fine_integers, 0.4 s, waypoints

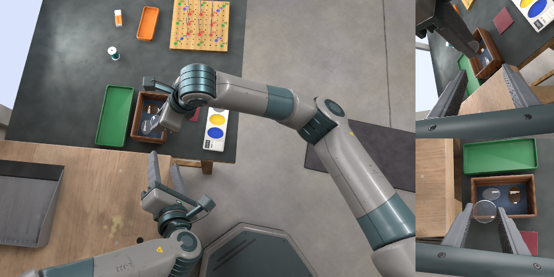R 709 -39 123, 24 39 -89, 63 -76 -16, 43. L 593 11 159, 76 -23 -61, -65 -36 -67, 64. Camera 438 -23 875, 20 -13 -97, -56 -83 0
70877,-3914,12294,-26482,-8958,-5217,4294,59261,1118,15891,-20478,15604,-11787,6391

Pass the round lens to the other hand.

74744,-4034,10145,-29436,-10268,-563,3884,59064,1351,15680,-20476,15615,-11762,6391
